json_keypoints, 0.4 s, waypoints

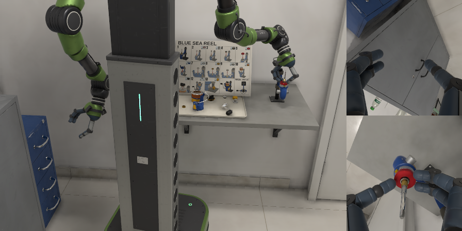R 400 -535 904, -2 -5 -100, 59 81 -5, 28, tips 0 -22 129, 12 22 131, -12 24 131. L -82 340 784, -23 66 -71, -54 -70 -47, 72, tips 0 45 145, 12 -44 146, -12 -44 146. Base. Camera -1352 -450 1567, 86 23 -45, 26 -97 0
{"right": {"points": [402.3, -528.6, 1023.4, 385.7, -553.9, 904.9, 413.6, -515.5, 902.3], "thumb": [0.0, -21.8, 128.6], "index": [11.5, 22.3, 130.7], "middle": [-11.5, 23.5, 130.9]}, "left": {"points": [-54.5, 261.0, 870.2, -106.7, 308.2, 762.7, -56.8, 372.5, 806.3], "thumb": [0.0, 45.3, 145.3], "index": [11.5, -44.3, 146.2], "middle": [-11.5, -43.9, 146.1]}, "base": [0.0, 0.0, 0.000]}

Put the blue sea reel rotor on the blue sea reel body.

{"right": {"points": [403.5, -530.1, 1023.4, 383.3, -557.3, 905.0, 416.0, -512.1, 902.2], "thumb": [0.0, -26.6, 129.6], "index": [11.5, 25.8, 130.8], "middle": [-11.5, 26.0, 130.9]}, "left": {"points": [-55.1, 261.7, 870.2, -107.2, 308.6, 762.3, -57.2, 373.3, 806.2], "thumb": [0.0, 45.6, 145.3], "index": [11.5, -44.6, 146.2], "middle": [-11.5, -44.2, 146.1]}, "base": [0.1, 0.1, 0.000]}
